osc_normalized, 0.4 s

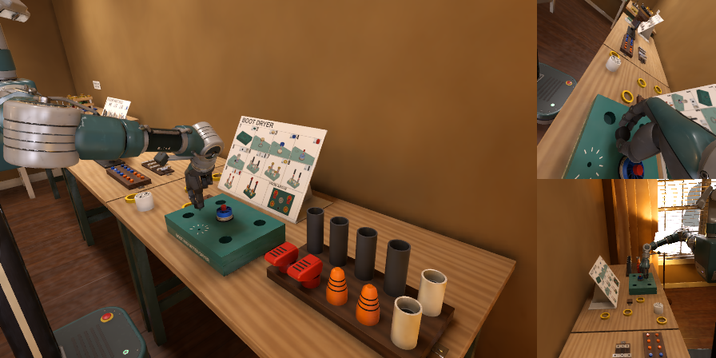R 371 -354 115, 1 0 -100, 25 97 0, 20, tips 15 29 124, 25 62 126, 6 64 125, -10 42 57, -22 41 51. Base. Camera -3 -1101 498, 60 70 -37, 75 -67 -5

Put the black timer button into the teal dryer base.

[-0.191, -0.268, -0.061, 0.000, 0.000, 0.000, 0.90, 0.000, 0.000, 0.000, 0.000, 0.000, 0.000, 0.000, 0.000, 0.000, -0.001, 0.009, -0.007, 0.000, 0.000, 0.000, 0.000, 0.000, 0.000]
